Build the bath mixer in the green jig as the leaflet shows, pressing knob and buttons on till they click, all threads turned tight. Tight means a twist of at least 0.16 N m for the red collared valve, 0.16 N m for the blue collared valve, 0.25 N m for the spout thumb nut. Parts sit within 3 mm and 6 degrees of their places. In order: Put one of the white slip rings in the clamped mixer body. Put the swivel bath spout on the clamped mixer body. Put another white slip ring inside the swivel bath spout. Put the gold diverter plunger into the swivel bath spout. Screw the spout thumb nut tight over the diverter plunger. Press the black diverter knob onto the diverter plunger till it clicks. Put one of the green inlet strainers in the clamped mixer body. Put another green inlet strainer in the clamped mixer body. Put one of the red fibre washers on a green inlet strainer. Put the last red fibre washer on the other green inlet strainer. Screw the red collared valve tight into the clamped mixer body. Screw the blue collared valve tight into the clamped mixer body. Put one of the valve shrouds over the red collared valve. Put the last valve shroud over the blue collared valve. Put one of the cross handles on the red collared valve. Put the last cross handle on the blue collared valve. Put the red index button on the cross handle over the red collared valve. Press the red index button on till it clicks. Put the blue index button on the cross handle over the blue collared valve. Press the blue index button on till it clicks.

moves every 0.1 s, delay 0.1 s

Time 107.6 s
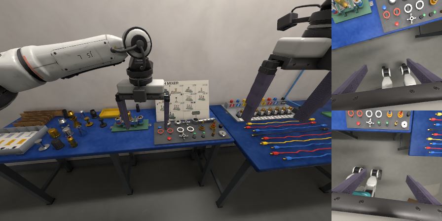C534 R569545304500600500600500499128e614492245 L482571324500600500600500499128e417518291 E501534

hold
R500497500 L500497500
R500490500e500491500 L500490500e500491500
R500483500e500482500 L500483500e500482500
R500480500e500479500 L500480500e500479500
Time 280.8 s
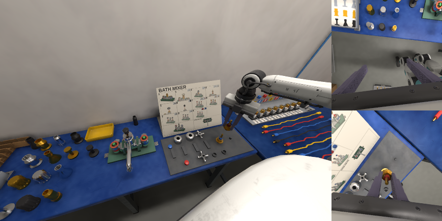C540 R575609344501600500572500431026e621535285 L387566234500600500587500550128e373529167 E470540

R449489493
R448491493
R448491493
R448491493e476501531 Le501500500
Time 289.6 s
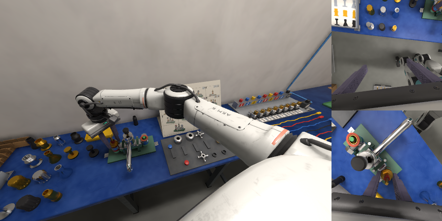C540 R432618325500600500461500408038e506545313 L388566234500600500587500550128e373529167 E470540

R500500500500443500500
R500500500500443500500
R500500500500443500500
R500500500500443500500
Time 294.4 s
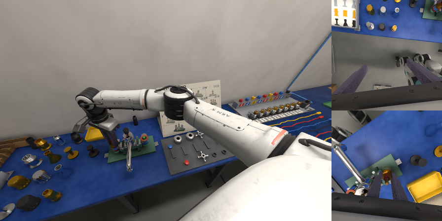C540 R432618325500600500419500559026e506547312 L387566234500600500587500550128e373529167 E470540

R500500500500554500500
R500500500500533500500
R500500500500511500500
hold
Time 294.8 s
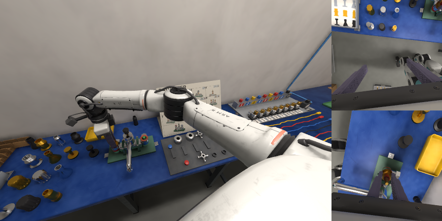C540 R432618325500600500459500591026e506547312 L387566234500600500587500550128e373529167 E470540

hold
R500500500500500500512
hold
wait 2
R500500500500487500500
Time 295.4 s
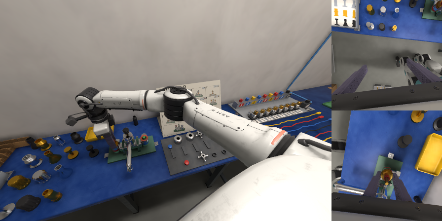C540 R432618325500600500459500591038e506547312 L387566234500600500587500550128e373529167 E470540

R500500500500464500500
R500500500500448500500
R500500500500443500500
R500500500500443500500
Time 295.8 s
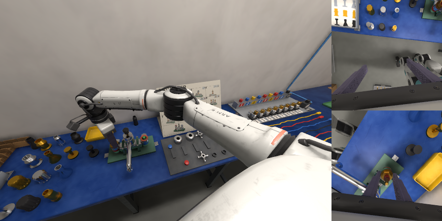C540 R432619325500600500416500554038e506547312 L387566234500600500587500550128e373529167 E470540

R500500500500443500500
R500500500500443500500
R500500500500443500500
R500500500500443500500
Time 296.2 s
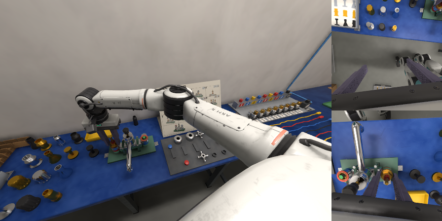C540 R432618325500600500404500471038e506546312 L387566234500600500587500550128e373529167 E470540

R500500500500443500500
R500500500500443500500
R501500500500443500500
R501500500500443500500
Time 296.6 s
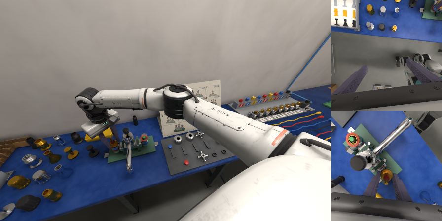C540 R432619325500600500461500408038e506545312 L387566234500600500587500550128e373529167 E470540

R500500501500443500500
R499500501500442500500
R499500500500442500500
R500500500500443500500
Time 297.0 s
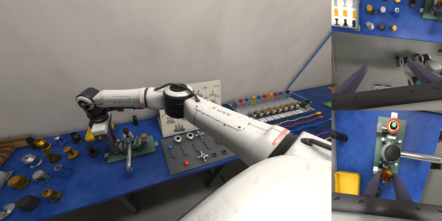C540 R432619325500600500546500411038e506545312 L387566234500600500587500550128e373529167 E470540

R500500500500443500500
R500500500500443499500
R500500500500443499500
R500500500500443500500
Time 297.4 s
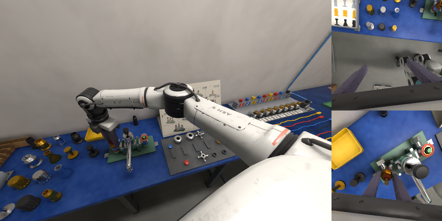C540 R432619325500600500598500478038e506544312 L387566234500600500587500550128e373529167 E470540

R500500500500443500500
R500500500500443500500
R500500500500443500500
R500500500500456499500
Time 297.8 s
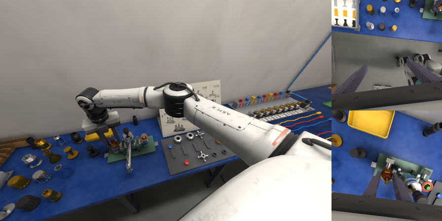C540 R432619325500600500580500560038e506544313 L387566234500600500587500550128e373529167 E470540

R500500500500479499500
hold
R500500500
hold
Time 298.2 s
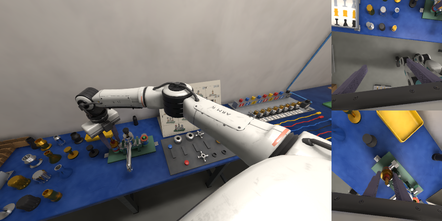C540 R432619325500600500559500581038e506544312 L388566234500600500587500550128e373529167 E470540

R500500500500500500481
hold
hold
hold
R500500500
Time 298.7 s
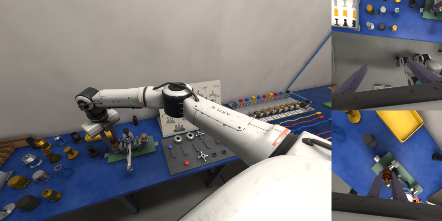C540 R432619325500600500559500581026e506544312 L387566234500600500587500550128e373529167 E470540

hold
R500500500500513500500
R500500500500536500504
R500500500500552500500
R500500500500557500500
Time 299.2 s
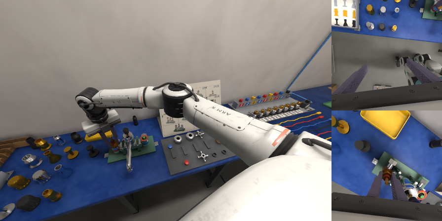C540 R432619325500600500589500546026e506544312 L387566234500600500587500550128e373529167 E470540

R500500500500557500500
R500500500500557500500
R500500500500557500500e502505500
R500500500500557500500
